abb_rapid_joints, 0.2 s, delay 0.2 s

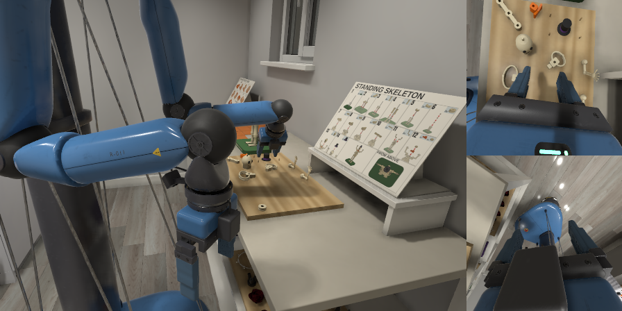R joints 5 -20 125 0 -105 18, 306 -235 138, -1 0 -100, -38 -92 0, 94. L joints 12 0 95 -34 -96 -90, 399 408 114, -15 54 -83, 97 26 0, 54. Torso joints 765. Base. Camera 381 -577 466, -11 93 -35, 99 12 2
T_ROB_R: MoveAbsJ [4.7,-19.8,124.7,-0.2,-105.2,17.8], vmax, fine, tool0;
T_ROB_R: g_MoveTo 94.0;
T_ROB_L: MoveAbsJ [11.7,0.4,94.9,-34.0,-96.3,-90.2], vmax, fine, tool0;
T_ROB_L: g_MoveTo 53.9;
Set_torso [765.5];
Set_base [0.0,0.0,0.0];

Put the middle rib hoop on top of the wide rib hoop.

T_ROB_R: MoveAbsJ [4.7,-19.8,124.7,-0.2,-105.2,17.9], vmax, fine, tool0;
T_ROB_L: MoveAbsJ [2.7,-7.7,99.4,-34.4,-97.8,-82.0], vmax, fine, tool0;
Set_base [-0.1,0.2,0.0];
